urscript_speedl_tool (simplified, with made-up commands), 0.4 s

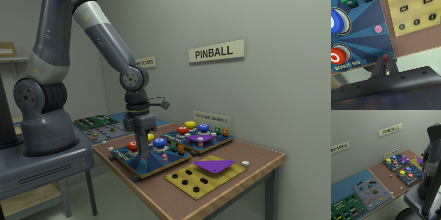R -89 243 565, 0 100 0, 58 0 -81, 16. Base. Camera 312, -2 21 98, 100 9 0

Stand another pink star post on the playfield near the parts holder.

speedl(in_tool([0.000, 0.003, 0.017, 0.00, 0.00, 0.00]), a=5)
rq_move(255)
set_base([0.000, 0.000, 0.000])
